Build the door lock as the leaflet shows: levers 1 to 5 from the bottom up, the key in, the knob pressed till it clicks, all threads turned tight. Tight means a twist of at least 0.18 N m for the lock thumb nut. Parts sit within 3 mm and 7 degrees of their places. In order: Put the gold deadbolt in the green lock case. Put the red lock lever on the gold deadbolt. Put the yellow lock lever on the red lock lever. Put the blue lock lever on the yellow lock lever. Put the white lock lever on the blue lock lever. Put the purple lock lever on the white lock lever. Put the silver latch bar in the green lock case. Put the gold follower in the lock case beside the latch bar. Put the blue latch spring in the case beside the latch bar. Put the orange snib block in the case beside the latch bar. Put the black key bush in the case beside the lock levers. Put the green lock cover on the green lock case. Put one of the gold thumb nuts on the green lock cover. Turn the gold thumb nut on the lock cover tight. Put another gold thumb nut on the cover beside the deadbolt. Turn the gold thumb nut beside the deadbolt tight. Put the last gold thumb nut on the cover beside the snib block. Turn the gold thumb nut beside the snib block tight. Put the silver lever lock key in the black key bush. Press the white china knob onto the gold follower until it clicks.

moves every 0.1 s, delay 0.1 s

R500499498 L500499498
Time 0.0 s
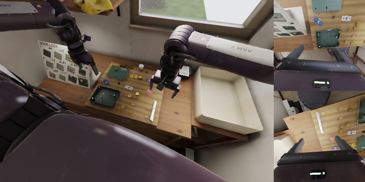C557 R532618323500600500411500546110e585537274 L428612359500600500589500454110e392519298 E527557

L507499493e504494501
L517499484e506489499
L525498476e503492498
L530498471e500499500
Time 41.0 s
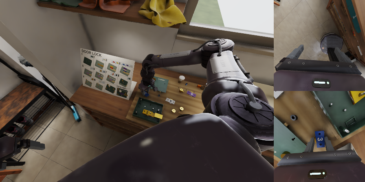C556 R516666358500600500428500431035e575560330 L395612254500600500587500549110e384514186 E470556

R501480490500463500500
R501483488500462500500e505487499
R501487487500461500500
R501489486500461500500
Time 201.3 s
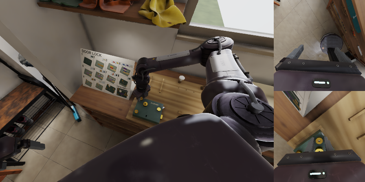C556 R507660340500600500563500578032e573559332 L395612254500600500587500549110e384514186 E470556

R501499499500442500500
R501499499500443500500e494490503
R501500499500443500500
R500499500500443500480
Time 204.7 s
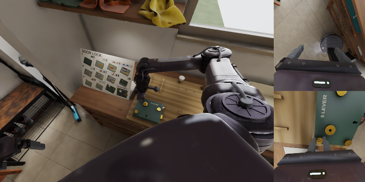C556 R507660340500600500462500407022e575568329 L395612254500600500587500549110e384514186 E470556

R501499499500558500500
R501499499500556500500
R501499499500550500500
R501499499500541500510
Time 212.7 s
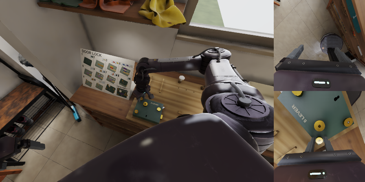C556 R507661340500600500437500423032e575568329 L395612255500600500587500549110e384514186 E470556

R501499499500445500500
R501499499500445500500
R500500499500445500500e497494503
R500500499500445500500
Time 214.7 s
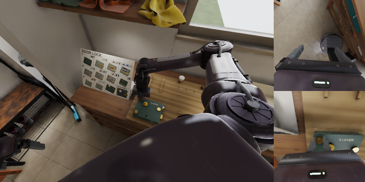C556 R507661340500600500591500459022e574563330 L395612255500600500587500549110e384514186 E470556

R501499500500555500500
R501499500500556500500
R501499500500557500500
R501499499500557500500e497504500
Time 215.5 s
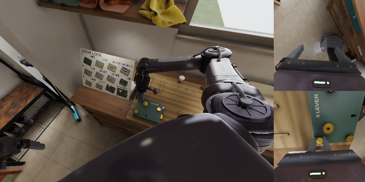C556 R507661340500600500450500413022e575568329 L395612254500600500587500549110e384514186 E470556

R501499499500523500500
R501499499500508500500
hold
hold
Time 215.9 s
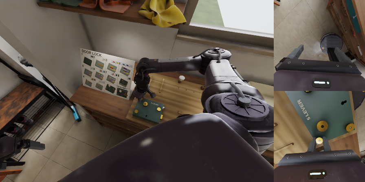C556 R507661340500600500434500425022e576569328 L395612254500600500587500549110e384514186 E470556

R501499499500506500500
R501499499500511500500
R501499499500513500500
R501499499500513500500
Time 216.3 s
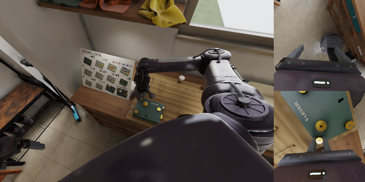C556 R507661340500600500425500434022e576569328 L395612254500600500587500549110e384514186 E470556

R501499499500509500500
hold
hold
R501499499500501500510
R501499499500501500509
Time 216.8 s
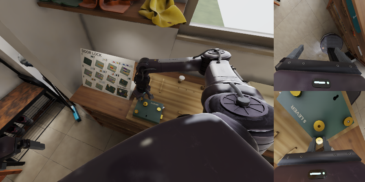C556 R507661340500600500421500439022e576569328 L395612254500600500587500549110e384514186 E470556

hold
hold
R500498499e497497502
R500491499e498489504
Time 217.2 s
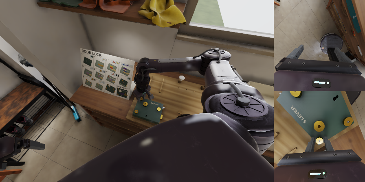C556 R507660340500600500420500440031e575569328 L395612254500600500587500549110e384514186 E470556

R502482500500499500486e501483504
R511472502500494500500e509479500
R522467504500489500500
R536473507500484500500
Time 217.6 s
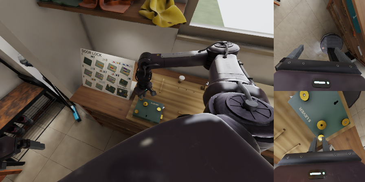C556 R512650341500600500426500433017e581560327 L395612254500600500587500549110e384514186 E470556

R547482511500480500500
R552490513500478500500
R553496512500477500500
R553498512500475499500
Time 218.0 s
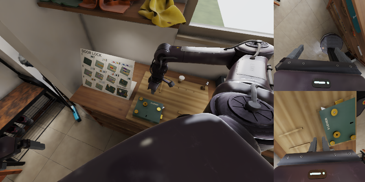C556 R533644346500600500451500413017e597555316 L395612255500600500587500549110e383514186 E470556

R553499512500473499500
R552500512500472500500
R553499512500471500500
R553499512500471500500
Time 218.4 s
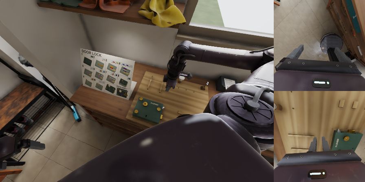C556 R557644352500600500492500400017e607552303 L395612255500600500587500549110e384514187 E470556

R553499512500471500500
R553499512500470499500
R553499513501470499500
R552500512501471500500e505499491
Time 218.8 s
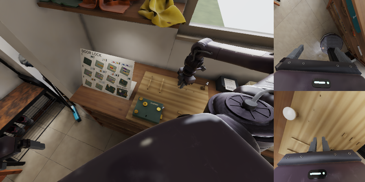C556 R580644357500600500535500407017e611549296 L395612255500600500587500549110e383514187 E470556

R552499512500472500500e503500494
R552499512500473500500e501500499
R553499511500473500500e499500502
R552499512501475500500e497501506
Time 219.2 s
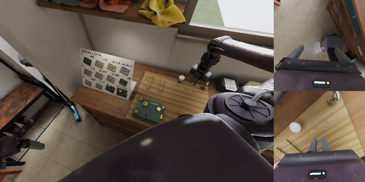C556 R604644363499600499570500429017e612549294 L395611255500600500587500549110e383514187 E470556

R552499512501477499500e495503511
R551499511501478499500e492506515
R548500511500481500500
R537502508500486499500
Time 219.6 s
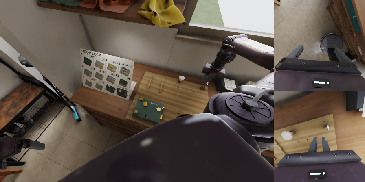C556 R627645368499600499589500455017e608551301 L395612255500600500587500549110e383514187 E470556

R523505505501491499500
R511503502
R503500499
hold
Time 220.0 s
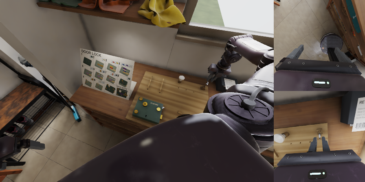C556 R633646369500600500593500462017e606553304 L395612255500600500587500549110e383514186 E470556

hold
hold
hold
hold
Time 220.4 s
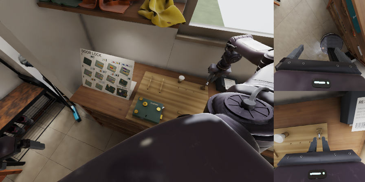C556 R633646369500600500593500462017e606553304 L395612255500600500587500549110e383514187 E470556

R499499499
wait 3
R500505499500505500500
R500511500500509500500
R500513500500507500500
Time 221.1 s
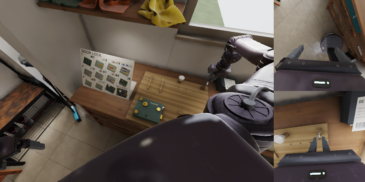C556 R633648370500600500591500457017e605554306 L395612255500600500587500549110e383514187 E470556

R500512499
R499512498
R499512498
R500509499
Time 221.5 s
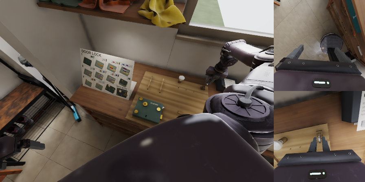C556 R633654370500600500589500454017e603556307 L395612255500600500587500549110e383514186 E470556

R500505499
hold
hold
R500499498500500500483
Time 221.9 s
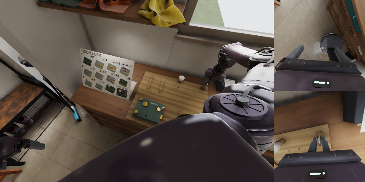C556 R634657370500600500589500454017e603556308 L395612255500600500587500549110e383514186 E470556

hold
hold
hold
hold
R499499499
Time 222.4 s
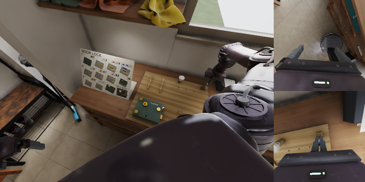C556 R634657370500600500589500454005e603557308 L395612255500600500587500549110e383514187 E470556

R499498499
R499492499
R499483498
R497472497
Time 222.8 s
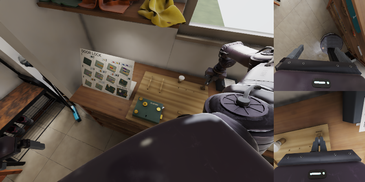C556 R633654370500600500589499454005e604555307 L395612255500600500587500549110e383514186 E470556

R493466495
R478471488
R465480480500499500500
R457488477
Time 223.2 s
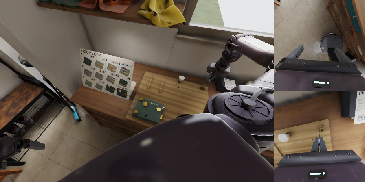C556 R624642365501600500589499454005e611550296 L395612255500600500587500549110e383514186 E470556

R453495475500499501500
R452499474
R451500474500498501500e507500483
R451500474
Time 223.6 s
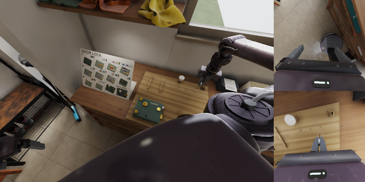C556 R604641355500600500590500456005e615547286 L395612255500600500587500549110e383514187 E470556

R451499474500498500500
R452499473499498500500
R452499474
R452500474500499501500
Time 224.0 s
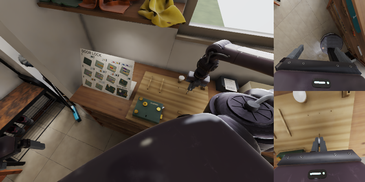C556 R582641344501600500591499458005e616547284 L395612255500600500587500549110e383514187 E470556

R452500474500498501500
R452499474500498500500e495508515
R452499474500498500500
R452499475
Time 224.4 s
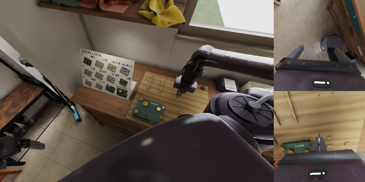C556 R560641334501600501592500461005e614549289 L395612255500600500587500549110e383514187 E470556

R452500474499498500500
R452500474
R452499474500499500500
R452499474500499501500
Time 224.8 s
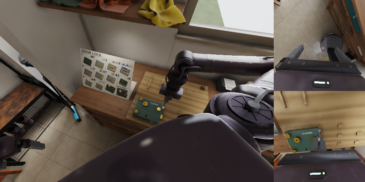C556 R539641323501600500593499463005e606552305 L395612255500600500587500549110e383514187 E470556

R453499475500499501500
R453501474500499500500e454510545
R455503475500499500500e448503543
R468508483e459497530
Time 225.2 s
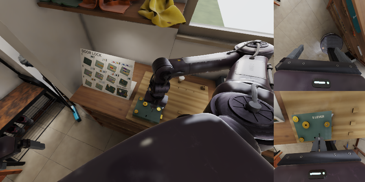C556 R518641312500600500593500464005e587556324 L395612255500600500587500549110e384514187 E470556

R485514491e477499514
R496511496e490501505
Re497498502
hold
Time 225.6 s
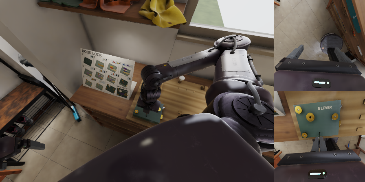C556 R514646310500600500593500464005e581555328 L395612255500600500587500549110e384514186 E470556

hold
hold
hold
R501500500
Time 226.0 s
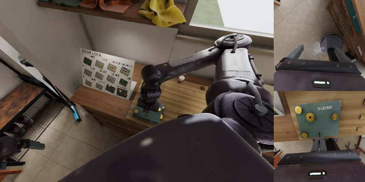C556 R514646310500600500593500464005e581555328 L395612255500600500587500549110e384514187 E470556

R502500500
hold
hold
hold
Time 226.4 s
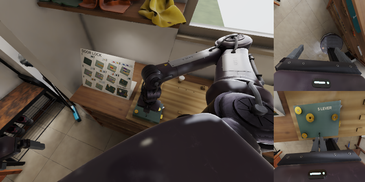C556 R514646310500600500593500464005e581555328 L395612255500600500587500549110e384514187 E470556

R501501499
R501503499500499500500
R501504499
R501504499
R500504500
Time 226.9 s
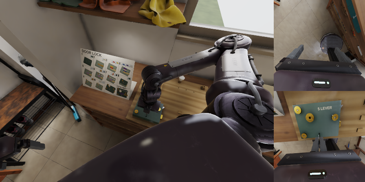C556 R514647310500600500594500465005e581556328 L395612255500600500587500549110e384514187 E470556

R500504500
hold
hold
hold
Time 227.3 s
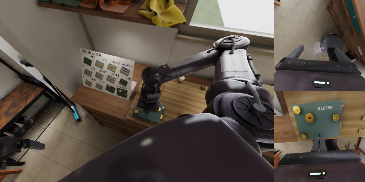C556 R514649310500600500594500465005e581557328 L395612255500600500587500549110e384514187 E470556

R501502500
R501505500
R501505499
R501505499
R501505499
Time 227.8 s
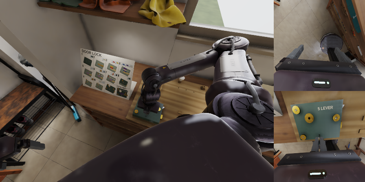C556 R514651310500600500594500465005e581558328 L395612255500600500587500549110e384514187 E470556

R500504498
R500505499
R500506499
R501504499
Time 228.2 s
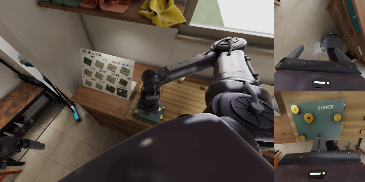C556 R514653310500600500594500465005e580559328 L395612255500600500587500549110e384514187 E470556

hold
hold
R500505499
R500508499500500500510
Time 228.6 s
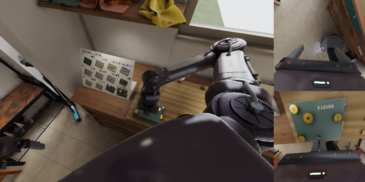C556 R514654310500600500594500465005e580559328 L395612255500600500587500549110e384514187 E470556

R500505500500500500507
hold
hold
hold
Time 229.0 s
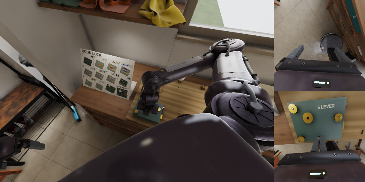C556 R514655311500600500594499465010e580560329 L395612255500600500587500549110e384514187 E470556

R501501499
R501498498
R501491498
R501483500
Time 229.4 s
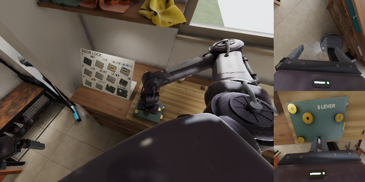C556 R514655310500600500594500465012e580559328 L395612255500600500587500549110e384514186 E470556

R505476505
R512474512500500500540
R523482522500500500540
R533493531500500500540
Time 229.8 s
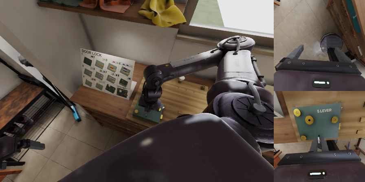C556 R518646314500600500594500465012e589555323 L395612255500600500587500549110e384514187 E470556

R537499536500500500540
R537500537500500500540
R536500537500500500527
R535500536
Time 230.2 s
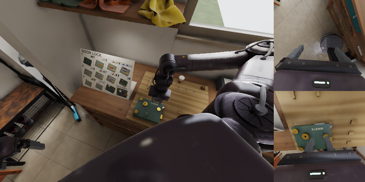C556 R533645330500600499594500465050e601553311 L395612255500600500587500549110e383514187 E470556

R536500536
R536499536
R536499535
R536500535
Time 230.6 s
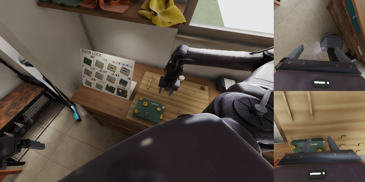C556 R550645346500600499594500465056e606552305 L395612255500600500587500549110e384514187 E470556

R536500536
R536499536
R535499535
R535499535
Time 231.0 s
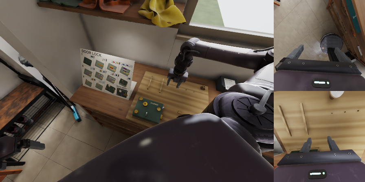C556 R566645362500600499594500465056e605552306 L395612255500600500587500549110e383514187 E470556

R535499536
R535499536e487499516
R535501535e483498519
R532503532
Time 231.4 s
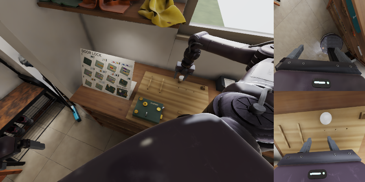C556 R582646378499600499594500465056e600553313 L395612255500600500587500549110e383514187 E470556

R523508522
R512511512
R505507504
hold
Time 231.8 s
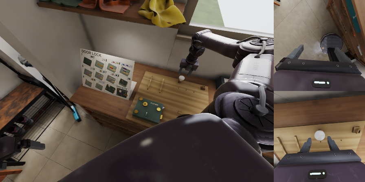C556 R591650387500600499594500465056e594554318 L395612254500600500587500549110e383514186 E470556

hold
hold
hold
hold
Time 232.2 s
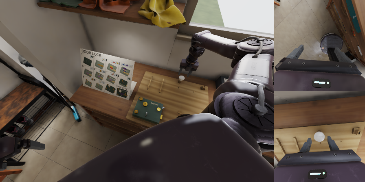C556 R591650387500600500594500465056e594554318 L395612255500600500587500549110e383514186 E470556

R499499498
hold
hold
hold
R499504497
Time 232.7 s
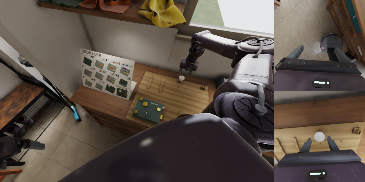C556 R591650387500600500594500465056e594554318 L395612254500600500587500549110e383514186 E470556

R499511497
R499516498
R499518499
R500513499
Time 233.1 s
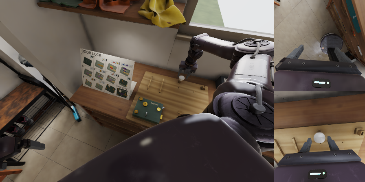C556 R591656386500600499594500465056e593556319 L395612255500600500587500549110e383514186 E470556

R499506499501500500476
hold
R500499498
hold
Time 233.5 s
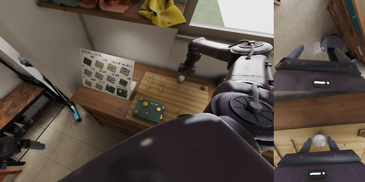C556 R591659386500600500594500465054e593557319 L395612254500600500587500549110e383514186 E470556

hold
hold
R500498499
R500492499
R499484498
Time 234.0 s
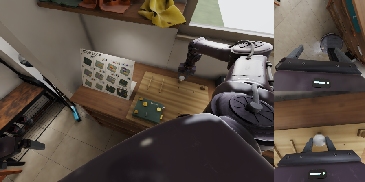C556 R591658386500600500594500465043e593556319 L395612255500600500587500549110e383514186 E470556

R499473497
R498466495
R488470484
R478478471
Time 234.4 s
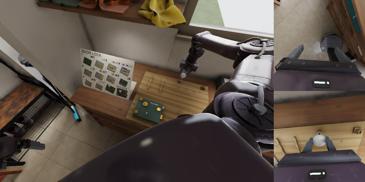C556 R590647385500600501594500465043e598553314 L395612254500600500587500549110e383514186 E470556

R472488465
R469495464
R467499465
R465499465
